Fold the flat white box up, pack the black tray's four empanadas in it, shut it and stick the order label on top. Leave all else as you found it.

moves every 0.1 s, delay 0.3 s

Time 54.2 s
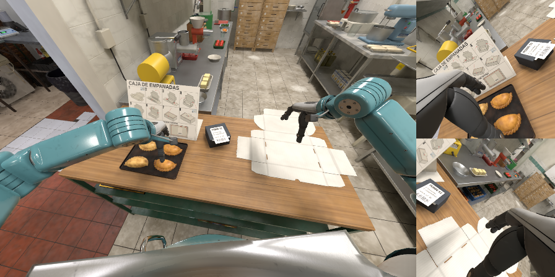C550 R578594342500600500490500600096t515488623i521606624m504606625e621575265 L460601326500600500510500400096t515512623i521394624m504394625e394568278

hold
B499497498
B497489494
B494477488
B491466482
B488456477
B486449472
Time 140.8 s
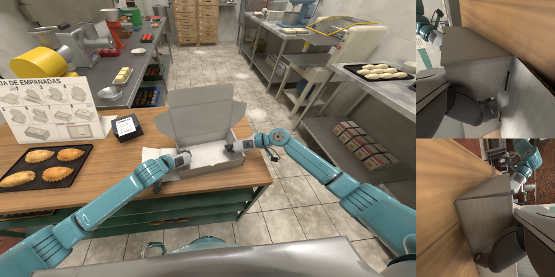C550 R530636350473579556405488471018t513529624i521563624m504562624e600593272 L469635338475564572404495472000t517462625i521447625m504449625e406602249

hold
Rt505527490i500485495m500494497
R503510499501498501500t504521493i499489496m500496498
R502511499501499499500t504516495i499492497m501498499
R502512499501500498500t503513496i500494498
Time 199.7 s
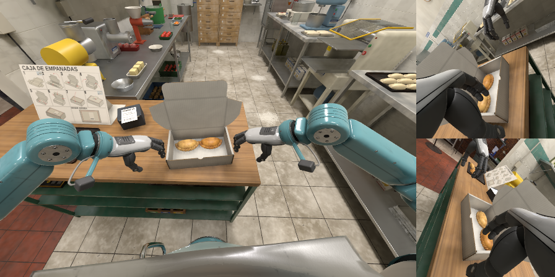C550 R534597315491599506413489549063t515508624i521586626m504586625e620574268 L454597307508599507424510435063t515492624i521414625m504414625e380580247

B500503499
B500507498
B500512497
B500517496
B500523495
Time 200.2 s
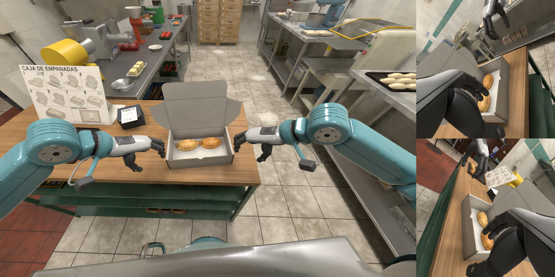C550 R534597315491599505413489549063t515508624i521586626m504586625e619574268 L454597307508599507424510435063t515492624i521414625m504414625e380580247

B499528493
B499532492
B500536491
B500540490
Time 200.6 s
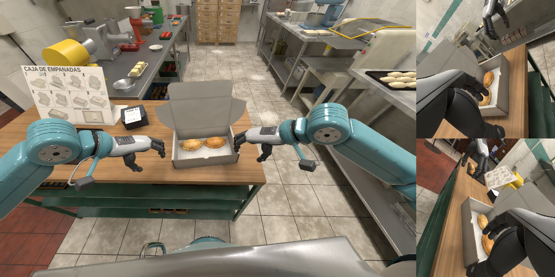C550 R534597315491599505414489549063t515508624i521586626m504586625e619574268 L454597307508599506424510435063t515492624i521414625m504414625e380580247

B500545489
B500549488
B500553487
B499556486
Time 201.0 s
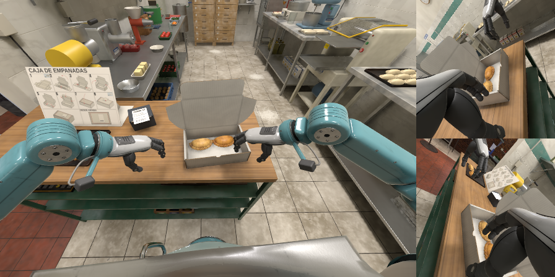C550 R534597315491599505414489549063t515508624i521586626m504586625e619574268 L454597307508599506424510435063t515492624i521414625m504414625e380579247

B499559485
B500562485
B500565484
B500567483
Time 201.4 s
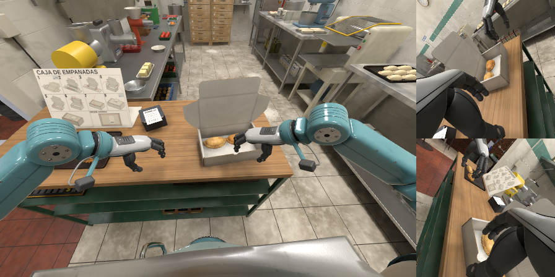C550 R534597315491599505414489549063t515508624i521586626m504586625e619574268 L454597307508599507424510435063t515492624i521414625m504414625e380580247

B500569483
B500570483
B500572482
B500573482
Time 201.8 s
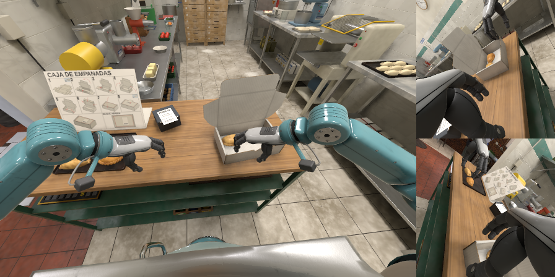C550 R534597315491599505414489549063t515508624i521586626m504586625e619574269 L454597307508599507424510435063t515492624i521414625m504414625e380580247

B500574482
B500574482
B500574481
B500574481
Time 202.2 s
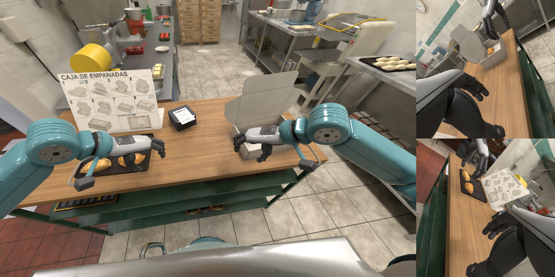C550 R534597315491599505414490549063t515508624i521586626m504586625e619574269 L454597307508599507424510435063t515492624i521414625m504414625e380580247

B500573482
B500572483
B500571483
B500569483
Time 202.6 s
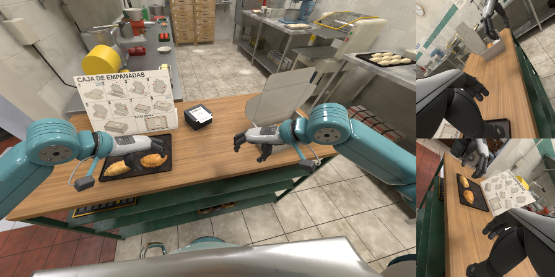C550 R534597315491599505414490549063t515508624i521586626m504586625e620574269 L454597307508599507424510436063t515492624i521414625m504414625e380580247

B500566483
B500564484
B500562485
B500559485
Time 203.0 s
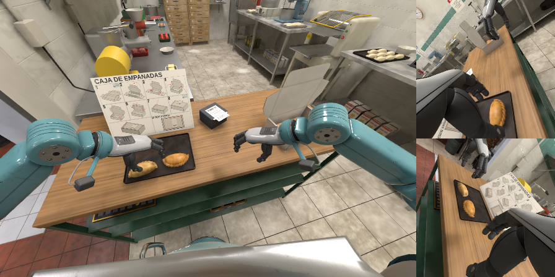C550 R534597315491599505414490549063t515508624i521586626m504586625e620574269 L454597307508599507424510436063t515492624i521414625m504414625e381580247

B500555486
B500552487
B500548488
B500544489
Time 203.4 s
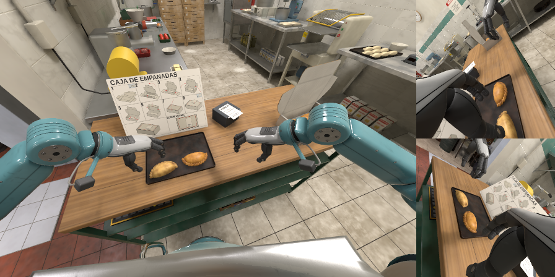C550 R534597315491599505414490549063t515508624i521586626m504586625e620574269 L454597307508599507424510436063t515492624i521414625m504414625e381580247

B499540490
B499536491
B500531493
B500526494
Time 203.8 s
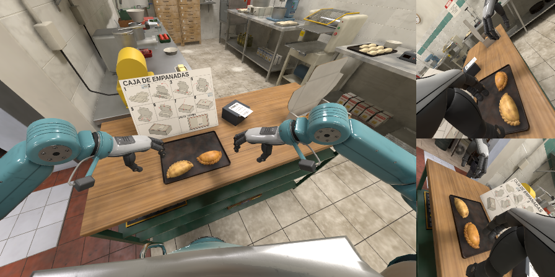C550 R534597315491599505414490549063t515508624i521586626m504586625e620574268 L454597307508599507424510436063t515492624i521414625m504414625e381580247

B500521495
B500517496
B500512497
B500507498
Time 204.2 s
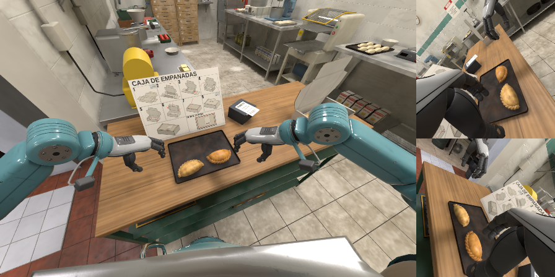C550 R534597315491599505414490549063t515508624i521586626m504586625e620574268 L454597307508599507424510436063t515492624i521414625m504414625e381579247

hold
hold
hold
hold
